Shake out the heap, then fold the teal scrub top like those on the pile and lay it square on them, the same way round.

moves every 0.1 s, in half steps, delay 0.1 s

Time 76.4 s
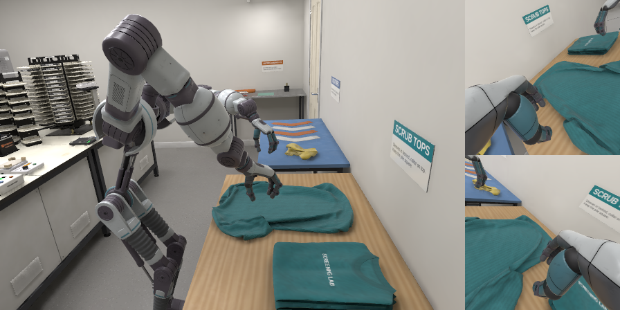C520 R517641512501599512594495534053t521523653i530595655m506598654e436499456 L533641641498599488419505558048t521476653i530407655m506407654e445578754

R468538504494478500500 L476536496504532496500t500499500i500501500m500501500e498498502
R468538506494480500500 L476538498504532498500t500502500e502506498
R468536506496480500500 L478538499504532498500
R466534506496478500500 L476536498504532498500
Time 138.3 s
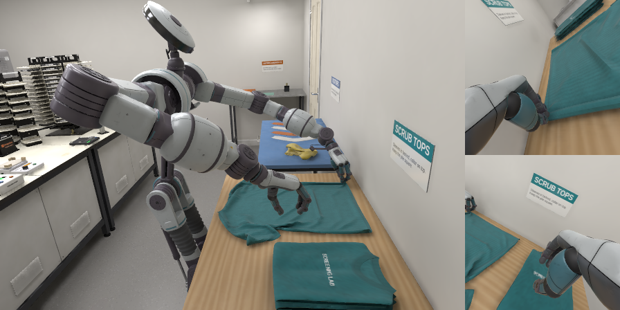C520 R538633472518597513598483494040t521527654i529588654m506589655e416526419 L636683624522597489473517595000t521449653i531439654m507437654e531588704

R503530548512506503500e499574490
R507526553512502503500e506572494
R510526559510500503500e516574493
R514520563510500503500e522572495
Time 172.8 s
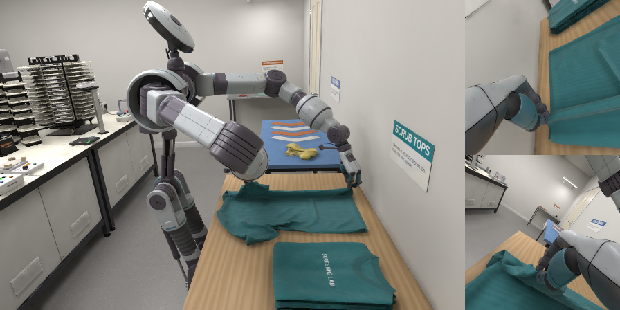C520 R508662586504595531511469594000t521545653i530562654m508560654e497568443 L632672586513597519467486593000t521449653i531439654m507437654e552557671

hold
hold
hold
hold
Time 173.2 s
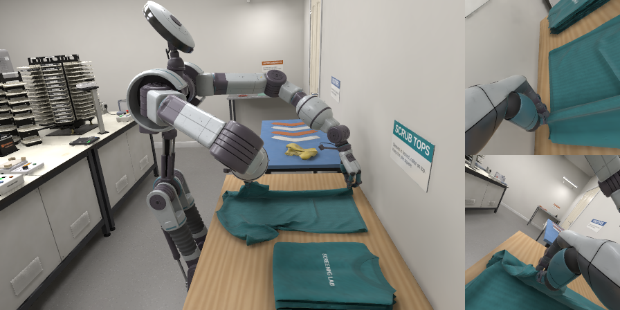C520 R508663586504595531511469594000t521545653i530562654m508560654e497567443 L632672586512597519467486593000t521449653i531439654m507437654e552557671

R498520472504500500500 L497510484504500502500
R493538447508500501500 L496520472508498503500
R492550439510500501500 L496528466508498503500
R493548451510500499500 L498524472508498503500
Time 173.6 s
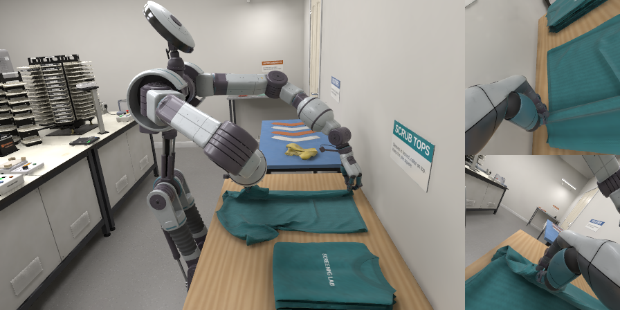C520 R507667580504594534511466593000t521545653i530562654m508560654e494567441 L631675583511597522467482593000t521449653i531439654m507437654e553558667

R496548468508500499500 L499524482508498503500
R497548480506500498500 L499526490508500503500
R499546488506500500500 L500524496508500503500e504508468
R501542492506500500500 L500520496e504506474
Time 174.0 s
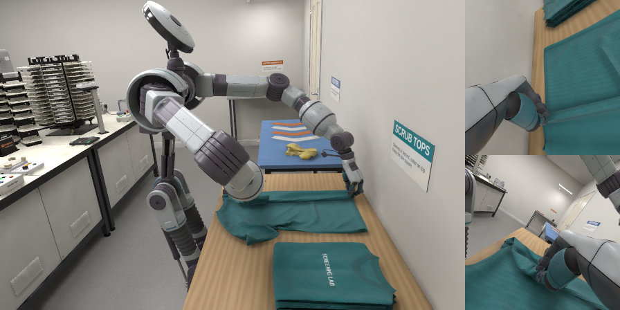C520 R507677574505592540510460591000t521545653i530562654m508560654e488572437 L631679579509596527466477591000t521449653i531439654m507437654e554561659

R500526494 L500512496504498500500e501502484
Le500502494
hold
L500500502
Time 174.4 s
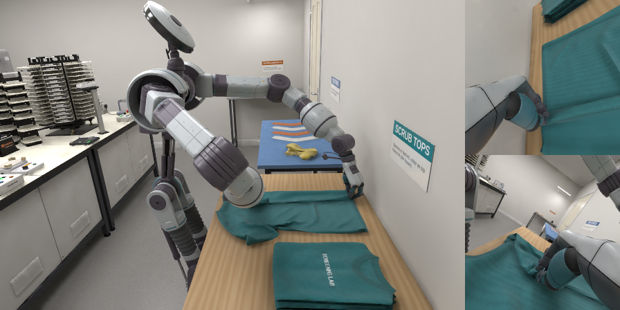C520 R507681573504591542510458590000t521545653i530562654m508560654e486576438 L631681579508595530466474590000t521449653i531439654m507437654e555562656

hold
hold
R500500500
R500500502 L502500498
hold
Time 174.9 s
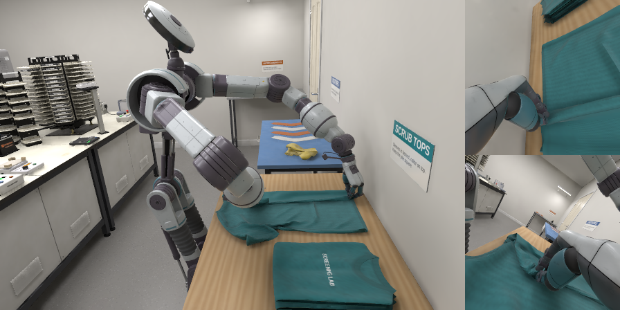C520 R507681573504591542511458590000t521545653i530562654m508560654e486576438 L631681579508595530466475590000t521449653i531439654m507437654e555562656

hold
hold
R502498504
R501496510
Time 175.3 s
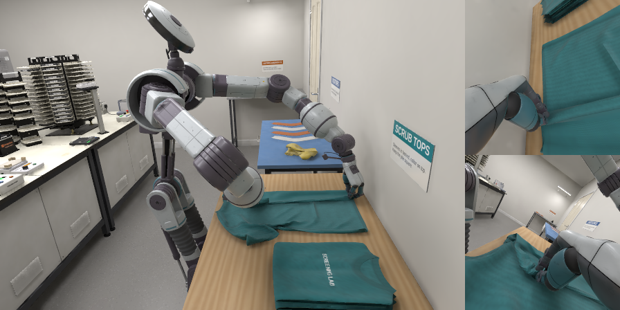C520 R507681573504591542511458590000t521545653i530562654m508560654e487576438 L631681579508595530466475590000t521449653i531439654m507437654e555562655

R503494516
R503494520
R504498524
R502504524
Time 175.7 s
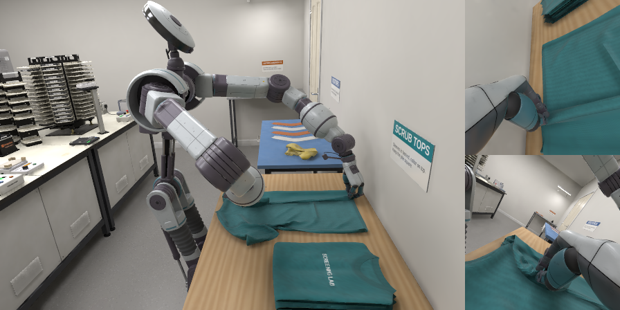C520 R507680577504591541511458590000t521545653i530562654m508560654e488577439 L631681579508595530466475590000t521449653i531439654m507437654e555562655

R503506518
R501506512
hold
R500502504
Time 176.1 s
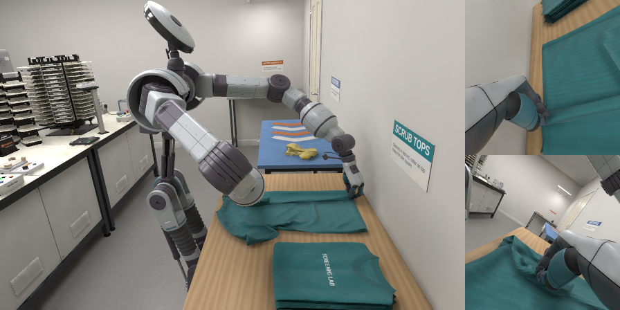C520 R508681580504591541511458590000t521545653i530562654m508560654e489580441 L631681579508595530466475590000t521449653i531439654m507437654e555562655

hold
hold
hold
R499500490
R497502482 L500502500
